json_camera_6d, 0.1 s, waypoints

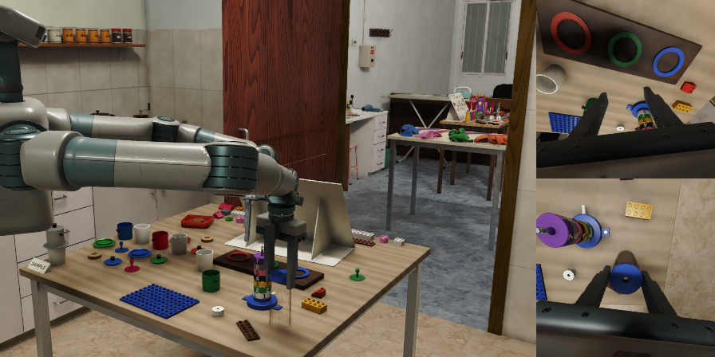R 31 261 1456, -1 97 23, 75 16 -64, 59. L -25 187 1764, -7 99 -11, 98 5 -19, 71. Base. Camera 710, 1 -97 -23
{"right": {"position": [0.031, 0.261, 1.456], "rotation": [0.658, -0.166, 0.734, 0.753, 0.156, -0.640], "gripper": 0.059}, "left": {"position": [-0.025, 0.187, 1.764], "rotation": [0.183, 0.123, 0.975, 0.980, 0.049, -0.190], "gripper": 0.071}, "base": [0.000, 0.000, 0.000]}

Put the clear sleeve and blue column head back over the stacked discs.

{"right": {"position": [0.032, 0.260, 1.456], "rotation": [0.651, -0.171, 0.740, 0.759, 0.148, -0.634], "gripper": 0.048}, "left": {"position": [-0.025, 0.187, 1.764], "rotation": [0.191, 0.131, 0.973, 0.978, 0.055, -0.200], "gripper": 0.071}, "base": [0.000, 0.000, 0.000]}
